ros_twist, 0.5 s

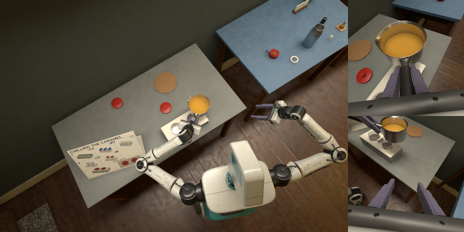R 433 -250 264, 41 52 -75, 78 -62 0, 64. L 491 112 203, 59 -34 -74, -50 -87 0, 27. Base. Camera 29 218 1630, 33 1 -94, -19 -98 -8

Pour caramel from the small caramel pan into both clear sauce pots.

right_twist: {linear: {x: -0.002, y: -0.001, z: 0.000}, angular: {x: 0.00, y: 0.00, z: -0.01}}
right_gripper: {position: 0.064}
left_twist: {linear: {x: 0.001, y: -0.001, z: 0.000}, angular: {x: 0.00, y: 0.00, z: 0.00}}
left_gripper: {position: 0.000}
cmd_vel: {linear: {x: -0.086, y: -0.003}, angular: {z: 0.125}}
